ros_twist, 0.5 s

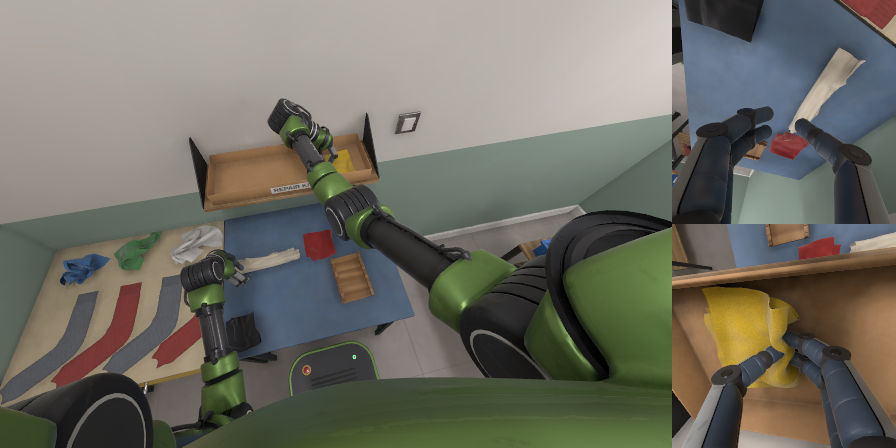R 719 -126 1166, 2 -17 -98, 1 98 -17, 0, tips 0 -7 144, 12 6 147, -12 6 147. L 464 229 991, 8 -24 -97, 94 34 -1, 24, tips 0 21 146, 12 -20 146, -12 -20 146. Base. Camera 101 -15 1789, 51 -12 -85, -23 -97 0

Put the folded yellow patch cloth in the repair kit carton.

right_twist: {linear: {x: 0.002, y: 0.002, z: -0.009}, angular: {x: 0.14, y: 0.00, z: 0.00}}
right_gripper: {position: 0.000}
right_thumb: {thumb_x: 0.000, thumb_y: 0.000, thumb_z: 0.000}
right_index: {index_x: 0.000, index_y: 0.000, index_z: 0.000}
right_middle: {middle_x: 0.000, middle_y: 0.000, middle_z: 0.000}
left_twist: {linear: {x: 0.000, y: 0.000, z: 0.000}, angular: {x: 0.00, y: 0.00, z: 0.00}}
left_gripper: {position: 0.024}
left_thumb: {thumb_x: 0.000, thumb_y: 0.000, thumb_z: 0.000}
left_index: {index_x: 0.000, index_y: 0.000, index_z: 0.000}
left_middle: {middle_x: 0.000, middle_y: 0.000, middle_z: 0.000}
cmd_vel: {linear: {x: 0.000, y: 0.000}, angular: {z: 0.000}}
